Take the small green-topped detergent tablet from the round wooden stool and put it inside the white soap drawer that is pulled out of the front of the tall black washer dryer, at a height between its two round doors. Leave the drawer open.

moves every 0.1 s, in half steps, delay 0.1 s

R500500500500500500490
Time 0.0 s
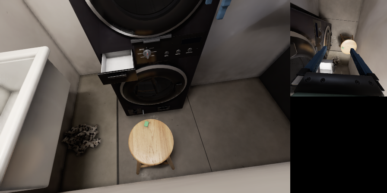C558 R549561362500600500509500400080e602525408

R498508501499500502500
R492518500494498510500e514508515
R486530502492496515500e526510526
R482542503489496520500e537522527
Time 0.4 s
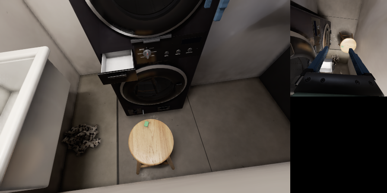C558 R548565362494600497510497401070e605527411

R477554500487496527500e550538522
R471562500485494529500
R465568499488494530500
R460572499488494532500e561562489
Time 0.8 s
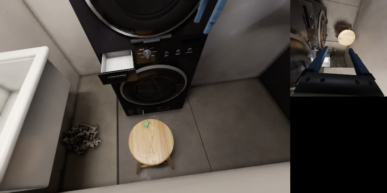C558 R541578362474595486515490402070e617537414

R450574493488494532500
R440574487491494534500
R431566477493498533500
R423556469493500533500
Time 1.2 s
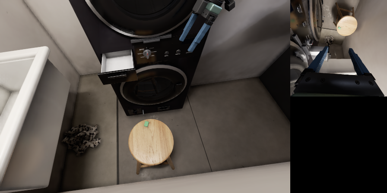C558 R529594359452585478522487403070e626547408

R418542460493502535500
R415524455493506535500
R415502449495512533500
R418482444496518530500e459498443
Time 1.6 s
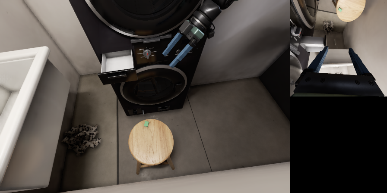C558 R510600349432569477521488403070e621550398

R426462442499522527500e456494439
R437442445504526522500
R451428449506528513500
R462418454507532509500
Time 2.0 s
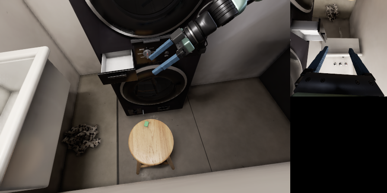C558 R497589337419558491505493400070e611547385

R475418463507530504500
R486428473508526500500
R493444481508520498500
R498460486506516498500
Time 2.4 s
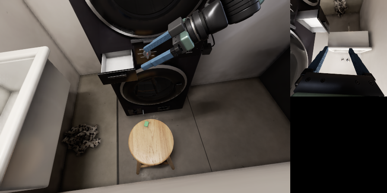C558 R493573331419557511486499401070e602540374

R500476492
R499490498
R500498500499500498500
hold
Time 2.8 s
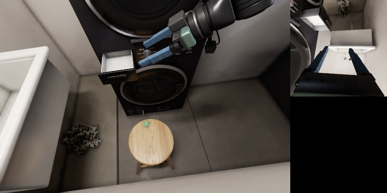C558 R493570330419557515482500402070e600538371

hold
R500506500
R500514500e497508503
R502524499e497522503
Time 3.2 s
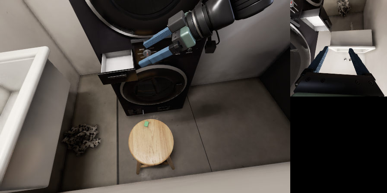C558 R493571330420558515482500402070e600538371

R501534502e499534502
R500544500e500540500
R500550500e501542498
R499544498e501540498
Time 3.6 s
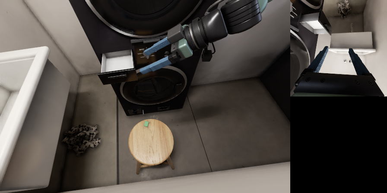C558 R493581330420558515482500402070e600547372

R499540498e499538498
R500536500e498538501
R500538500e500540500
R500540500e500540500
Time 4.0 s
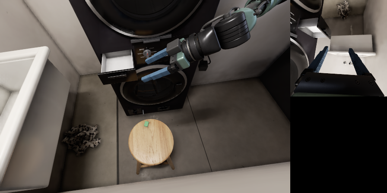C558 R493590330420558515482500402070e600555371

R500542500e500540500
R501538502e500540500
R501538502e500538500
R500536500e498536501
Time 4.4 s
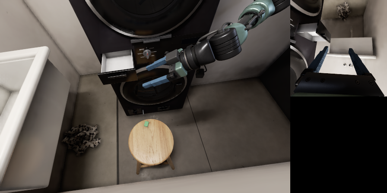C558 R493598330420558515482500402070e600564372

R500538500e498538499
R500538500e499540498
R500540500e499540498
R499538498e498538501
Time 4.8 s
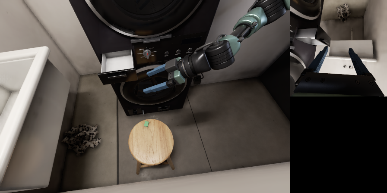C558 R493607330420558515482500402070e600573371

R500536500e498538501
R500530500e498538501
R500522500e498532501
Re498514501
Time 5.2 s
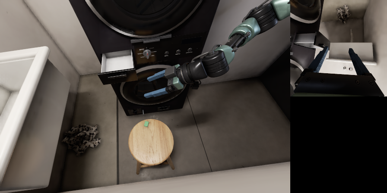C558 R493614330420558515482500402070e599581372

hold
hold
hold
hold
hold
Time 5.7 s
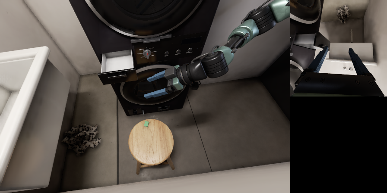C558 R493614330420558515482500402070e599581372

R502504499
R500510500e500510500
R500518500e498518501
R500524500e500526500
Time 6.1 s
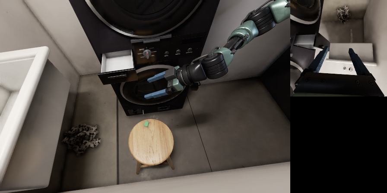C558 R493616330420558515482500402070e599583372

R500530500e500532500
R500538500e499538498
R500542500e499540498
R500548500e501542498
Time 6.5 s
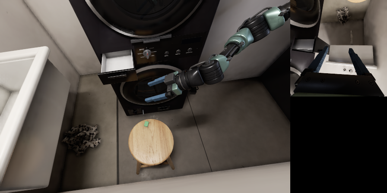C558 R493624330420558515482500402070e600591372

R500550500e501542498
R500544500e500540500
R500542500e500540500
R500536500e498538501
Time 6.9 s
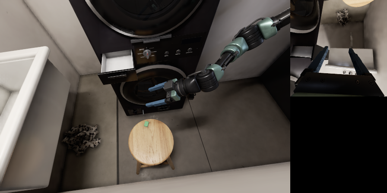C558 R493634330420558515482500402070e600600371

R500538500e500538500
R500536500e500538500
R500540500e500540500
R500542500e500540500
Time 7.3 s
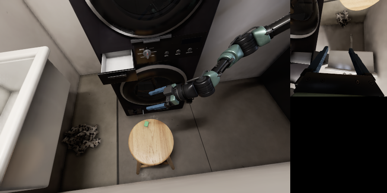C558 R493643330420558515482500402070e600609371

R500540500e500540500
R500538500e500540500
R500542500e500540500
R500542500e500540500
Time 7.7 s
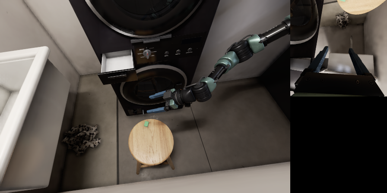C558 R493652330420558515482500402070e600617371

R500538500e500540500
R500538500e500540500
R500538500e500540500
R500542500e500540500
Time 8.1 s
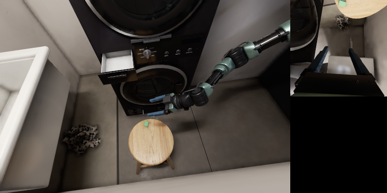C558 R493661330420558515482500402070e600626371

R500542500e500540500
R500538500e500540500
R500540500e500540500
R500540500e500540500
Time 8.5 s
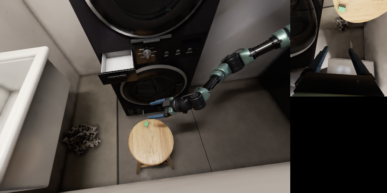C558 R493670330420558515482500402070e600635371

R500538500e500540500
R500538500e500540500
R500542500e500540500
R500542500e500540500
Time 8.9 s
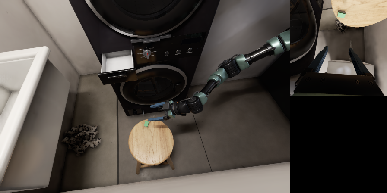C558 R493679330420558515482500402070e600644371

R500540500e500540500
R500538500e500540500
R500538500e500540500
R502538499e500540500
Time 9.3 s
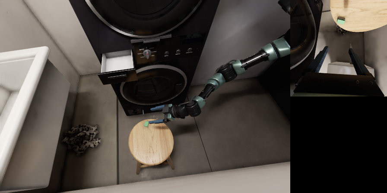C558 R493687330420558515482500402070e600653371

R502540499e500538500
R500538500e500536500
R498538501e500536500
R500536500e498538501
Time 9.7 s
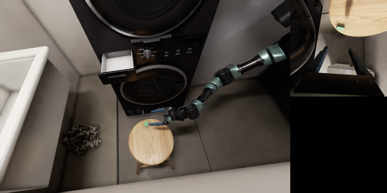C558 R493696330420558515482500402070e600661371

R500534500e498538501
R500526500e498536501
R500518500e498526501
R500512500e498514501
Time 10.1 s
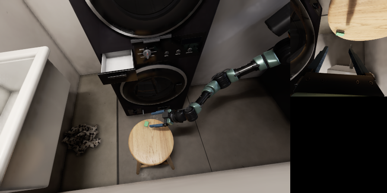C558 R493702330420558515482500402070e599669372

hold
hold
hold
hold
R488516501500502500500
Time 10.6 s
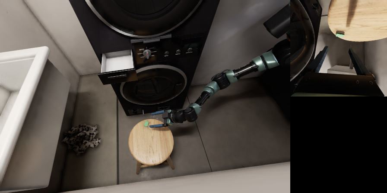C558 R493702330420558515482500402070e599669372

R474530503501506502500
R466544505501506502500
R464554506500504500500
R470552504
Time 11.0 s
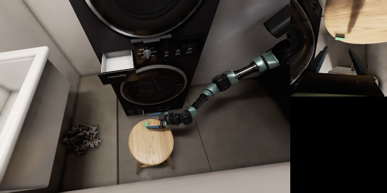C558 R486711331420557518478500402070e597665365

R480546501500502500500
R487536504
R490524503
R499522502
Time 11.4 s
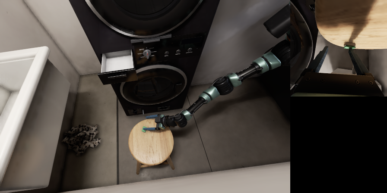C558 R482717331419556518477499403070e595661357

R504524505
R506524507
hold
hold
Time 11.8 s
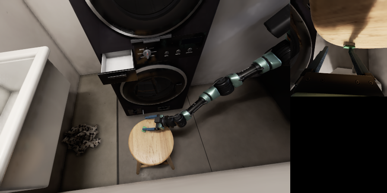C558 R481717331418555518477498403070e595661356

R508502506
R508480506
R501468496503498497500
R493468483502494499500
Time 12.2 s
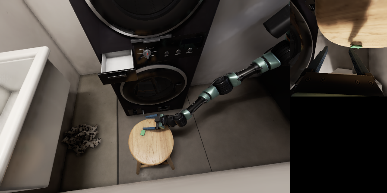C558 R482714331420557518478499403070e595662359

R488484472502492499500
R488496464502490499500
R491506467499490498500
R492508477499494498500
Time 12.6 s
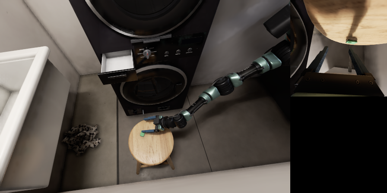C558 R480712324419557513484500401070e594657354

R494504487500496500500
hold
R501502502
hold
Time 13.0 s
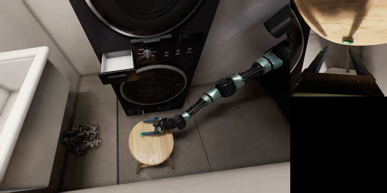C558 R479713322419557511486500401070e594655351

hold
Re497504505
R500498500e497514511
Re496524516
Re497530518
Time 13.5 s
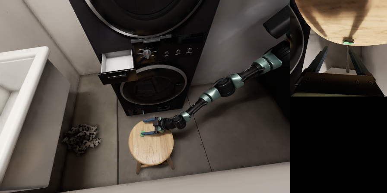C558 R479713322419557511486500401070e593658354

Re495534520
Re495538518
Re494538516
Re495536514
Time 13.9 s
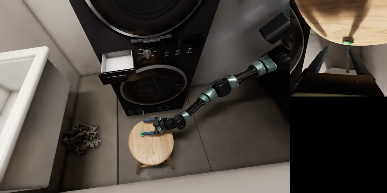C558 R479713322419557511486500401070e592666358

Re495534512
Re494532510
Re494528508
R498500501e495522505
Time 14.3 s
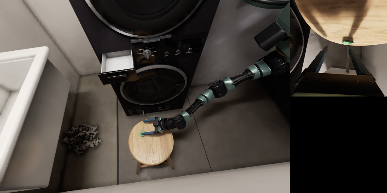C558 R479713322419557511486500401070e591673360

R500502500e497518503
Re499512502
hold
hold
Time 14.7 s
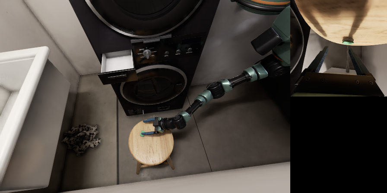C558 R479713322419557511486500401070e591676361

hold
hold
R495502489
R490502478
R488508472
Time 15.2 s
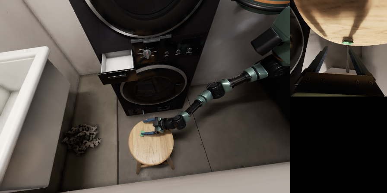C558 R478713321419557511486500401070e591674357

R488516472500498500500
R492522479
R496526487
R498524494
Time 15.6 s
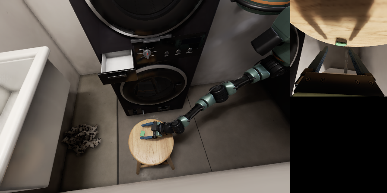C558 R476717316419557511487500401070e591669348

R499516498
R500510500
R500506500
hold
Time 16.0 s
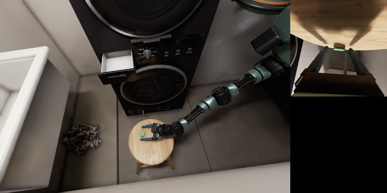C558 R476720315419557511487500401070e592668345

hold
hold
R500500500500500500461
hold
hold
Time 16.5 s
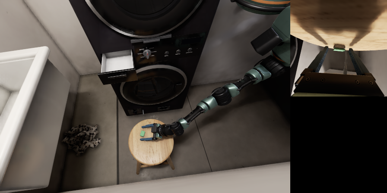C558 R476720315419557511487500401059e592668345

hold
hold
hold
hold
